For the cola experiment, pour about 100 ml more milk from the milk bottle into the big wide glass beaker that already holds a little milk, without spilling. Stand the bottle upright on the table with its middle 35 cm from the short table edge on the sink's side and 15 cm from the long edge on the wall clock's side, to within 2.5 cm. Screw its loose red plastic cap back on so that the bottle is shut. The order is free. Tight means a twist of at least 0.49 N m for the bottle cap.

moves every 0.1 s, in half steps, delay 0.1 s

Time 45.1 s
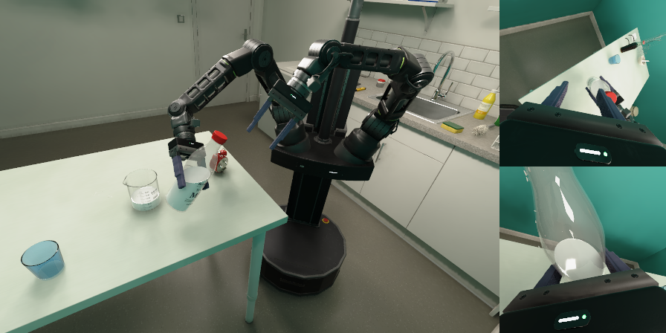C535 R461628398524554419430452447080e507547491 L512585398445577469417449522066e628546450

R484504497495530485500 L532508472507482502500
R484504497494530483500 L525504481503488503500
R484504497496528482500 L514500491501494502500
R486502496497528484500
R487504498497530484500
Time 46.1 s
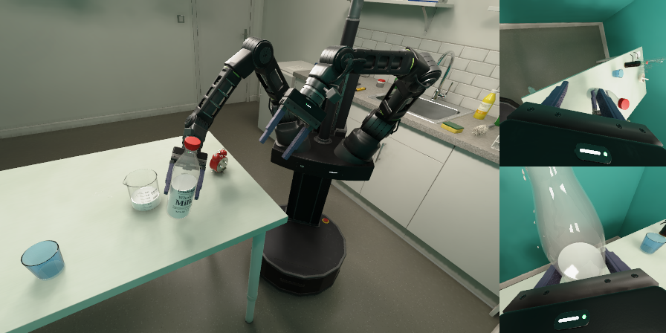C535 R451634395491544410402479499080e508545493 L517587392447578466416447509066e630545450

R487506498496528482500e508502487
R485506499494528483500
R487504500495526485500
R488504502497524486500
R492508503499518490500
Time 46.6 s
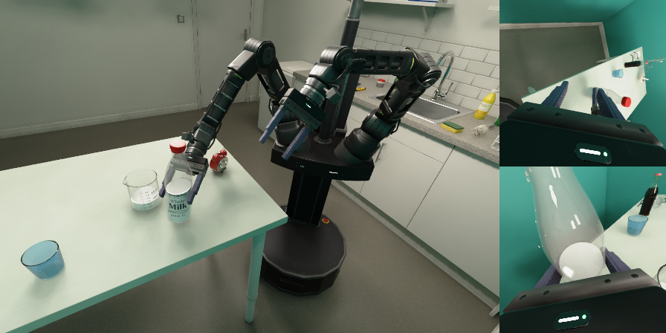C535 R447636394475543413404495526080e510546490 L517587392447578466416447509066e630545450

R496514501498510494500
R501522502499506496500
R501526502
R503526503
R503520503
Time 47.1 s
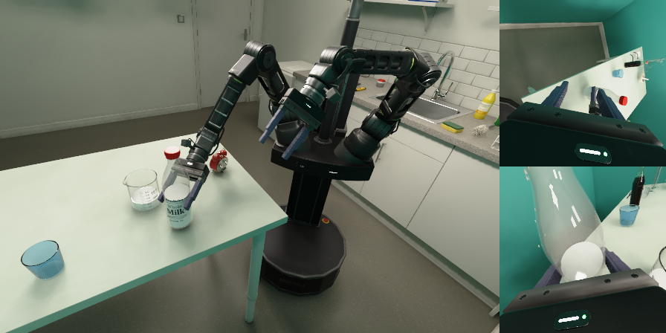C535 R445643394470543415406500534080e509549485 L517587392447578466416447509066e630545450

R503508503
hold
hold
hold
R503500501500500500530
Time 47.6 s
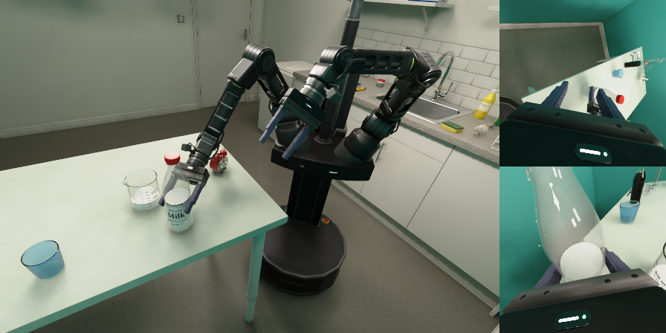C535 R445646394470543415406500533080e509550484 L518587392447578466416447509066e630545450

hold
hold
hold
hold
hold
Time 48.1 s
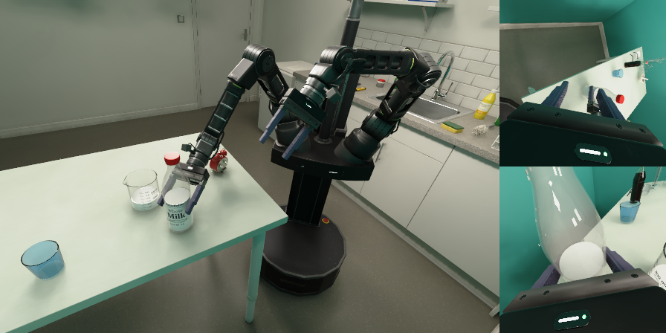C535 R445646394470543415406500533096e509550483 L518587392447578466416447509066e630545450

hold
hold
R504496505
R508490516502500499500
R513484531506500498500
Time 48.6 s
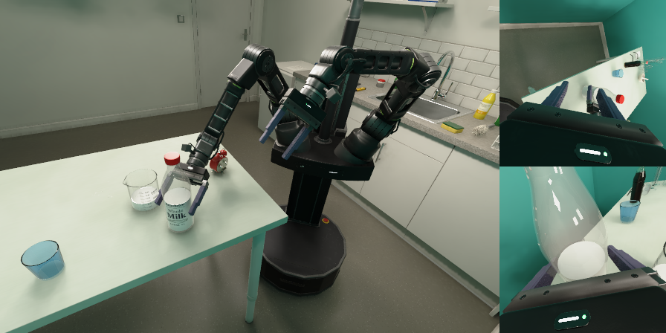C535 R446646395470544415406500533110e509549485 L517587392447578466416447509066e630545450

R519476546509500497500
R523472558511500496500
R525470565513500495500
R526470567515500495500
R525470563513498495500
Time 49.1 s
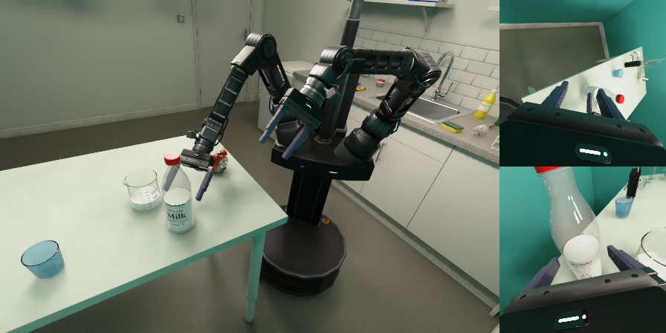C535 R451639409472553420406500534110e511540506 L518587393447578467416447509066e630545450

R523472558513498495500
R519478546511500496500
R513484531508500497500 L504498501
R508492516
hold
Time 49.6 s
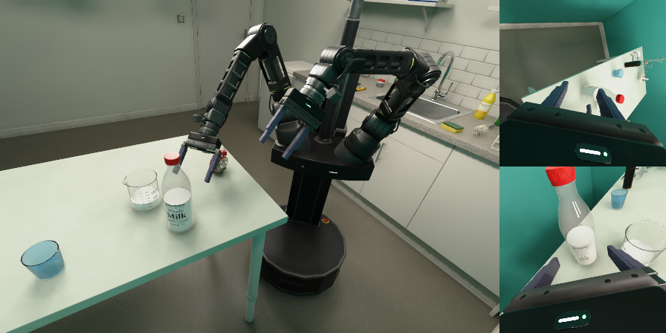C535 R455634421474561425406500533110e513538524 L518587392447578466416447509066e630545450

hold
hold
hold
hold
hold
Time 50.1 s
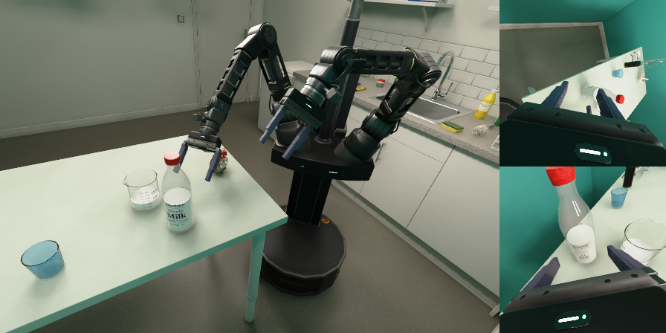C535 R455634422474561425406500533110e513538524 L518587392447578466416447509066e630545450

R504498501
hold
R503498501
hold
hold
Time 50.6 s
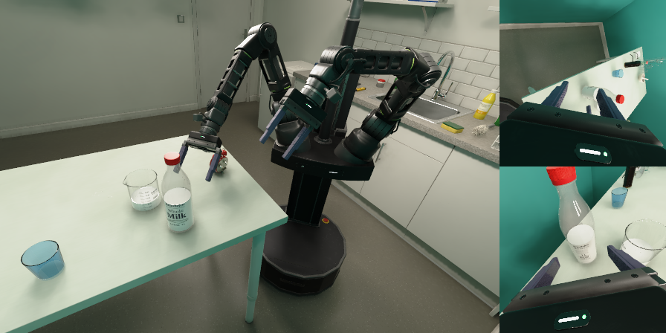C535 R455634422474561425406500533110e513538524 L518587392447578466416447509066e630545450

hold
hold
hold
hold
hold
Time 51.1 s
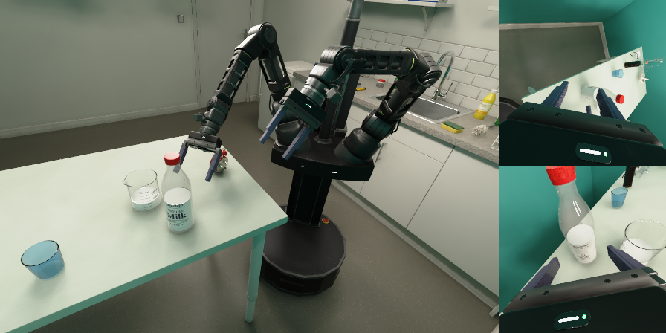C535 R455634422474561425406500533110e513538524 L518587392447578466416447509066e630545450

hold
hold
hold
hold
hold
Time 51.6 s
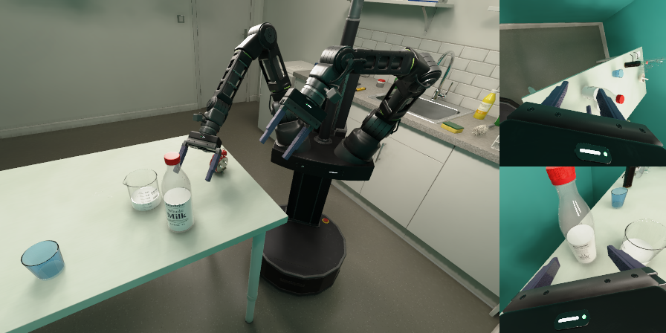C535 R455634422474561425406500533110e513538524 L518587392447578466416447509066e630545450

hold
hold
hold
hold
hold
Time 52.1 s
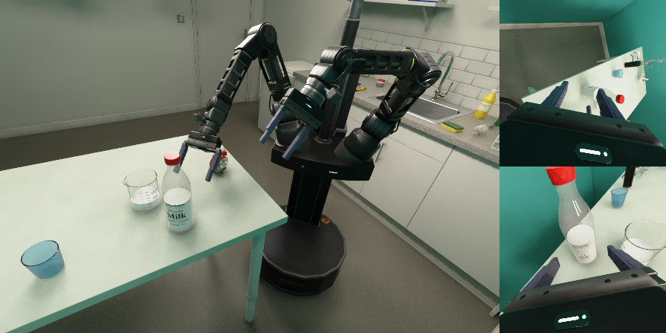C535 R455634422474561425406500533110e513538524 L518587392447578466416447509066e630545450

done
